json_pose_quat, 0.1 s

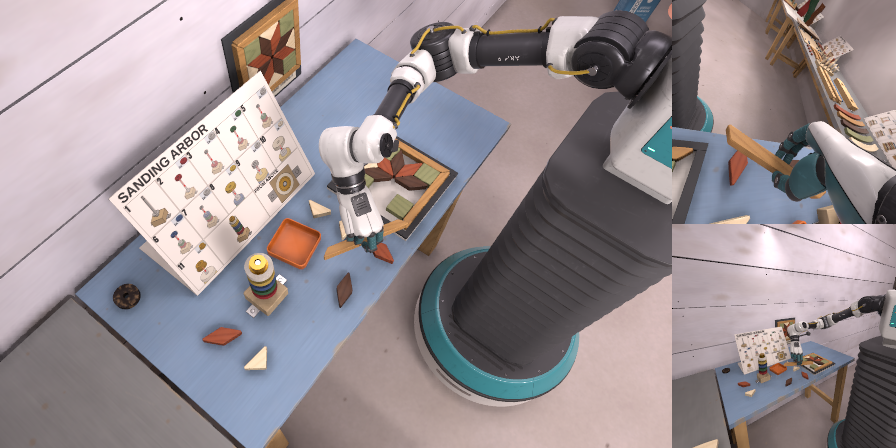R 386 -379 114, 0 0 -100, 43 90 0, 16, tips 15 32 124, 24 63 125, 7 63 125, -10 42 58, -22 41 52. Base. Camera 817 -142 1051, -39 -28 -88, -63 77 3
{"arm": {"position": [0.386, -0.379, 0.114], "rotation": [0.003, 0.222, 0.975, -0.001], "gripper": 0.016, "thumb": [0.015, 0.032, 0.124], "index": [0.024, 0.063, 0.125], "middle": [0.007, 0.063, 0.125], "ring": [-0.010, 0.042, 0.058], "little": [-0.022, 0.041, 0.052]}, "base": [0.000, 0.000, 0.000]}

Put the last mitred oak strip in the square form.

{"arm": {"position": [0.386, -0.379, 0.115], "gripper": 0.001, "thumb": [0.016, 0.038, 0.123], "index": [0.023, 0.060, 0.124], "middle": [0.006, 0.061, 0.124], "ring": [-0.011, 0.041, 0.057], "little": [-0.021, 0.041, 0.052]}, "base": [-0.051, 0.002, -0.031]}
